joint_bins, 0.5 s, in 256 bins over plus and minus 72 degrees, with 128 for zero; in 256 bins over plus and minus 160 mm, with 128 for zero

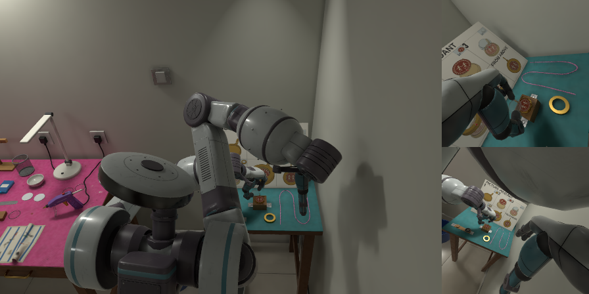R joints 152 -22 55 143 69 116 57, 330 -387 382, 0 0 -100, 100 0 0, 119, tips 21 -14 152, 30 130 154, 6 130 155. L joints 99 14 -69 116 41 -93 53, 613 -200 72, 0 1 -100, -84 55 1, 17, tips 25 -32 134, 26 -83 135, 8 -55 82. Torso joints 319. Base. Camera -445 -343 1145, 77 20 -60, 19 -98 -8

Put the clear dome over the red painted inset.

128 128 128 128 128 128 128 255 128 128 128 128 128 128 128 128 128 125 126 125 125 123 132 129 4 128 128 128 128 128 128 128 128 128 128 128 128 128
